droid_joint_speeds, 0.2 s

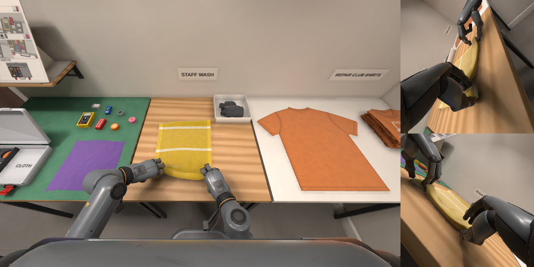R joints -35 22 -41 114 -86 -16 86, 361 -25 827, 53 19 -83, 77 29 56, 25, tips 17 27 123, 25 68 124, 6 68 124, -13 40 66. L joints -33 28 -12 138 43 -54 -57, 374 192 828, 36 1 -93, -43 89 -16, 25, tips 17 -26 124, 25 -68 124, 6 -68 125, -14 -68 121. Torso joints 688. Base. Head 0 53. Camera 124 0 1435, 61 0 -80, 0 -100 0

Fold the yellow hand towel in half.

[-0.16, 0.17, 0.02, 0.19, -0.12, 0.00, 0.16, 0.65, 0.000, -0.016, -0.001, 0.001, 0.007, 0.000, 0.000, 0.009, 0.000, 0.000, 0.000, 0.000, -0.12, 0.12, 0.19, 0.11, 0.22, -0.01, -0.06, 0.68, 0.000, 0.009, 0.000, 0.001, -0.006, 0.000, 0.000, -0.014, 0.000, -0.001, -0.010, 0.000, 0.000, 0.000, 0.000, 0.00, 0.00, 0.00]
